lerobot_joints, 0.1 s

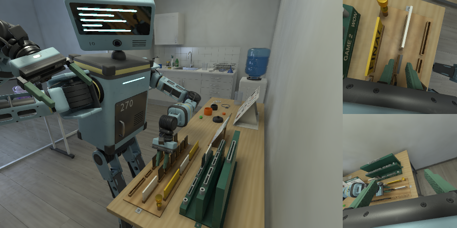R joints 113 116 -41 138 120 -84 -141, 222 -402 519, 74 18 -65, 1 -97 -25, 110. L joints 76 11 -94 105 -117 67 6, 313 -102 88, 0 -38 -93, -100 0 0, 28. Torso joints 506. Base. Camera 660 -675 632, -42 82 -38, 89 45 -1
{"right_j1.pos": 113.3, "right_j2.pos": 115.6, "right_j3.pos": -40.8, "right_j4.pos": 137.7, "right_j5.pos": 120.5, "right_j6.pos": -84.4, "right_j7.pos": -141.3, "right_grip.pos": 100, "left_j1.pos": 75.9, "left_j2.pos": 10.8, "left_j3.pos": -93.5, "left_j4.pos": 105.2, "left_j5.pos": -117.5, "left_j6.pos": 66.7, "left_j7.pos": 6.1, "left_grip.pos": 25, "t1.pos": 505.5, "forward.pos": 0.0, "left.pos": 0.0, "turn_left.pos": 0.0}

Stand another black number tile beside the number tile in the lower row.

{"right_j1.pos": 113.4, "right_j2.pos": 115.6, "right_j3.pos": -40.8, "right_j4.pos": 137.7, "right_j5.pos": 120.5, "right_j6.pos": -84.4, "right_j7.pos": -141.3, "right_grip.pos": 100, "left_j1.pos": 74.6, "left_j2.pos": 10.8, "left_j3.pos": -94.4, "left_j4.pos": 103.8, "left_j5.pos": -118.7, "left_j6.pos": 65.3, "left_j7.pos": 5.1, "left_grip.pos": 25, "t1.pos": 505.6, "forward.pos": -0.1, "left.pos": 0.1, "turn_left.pos": 0.0}
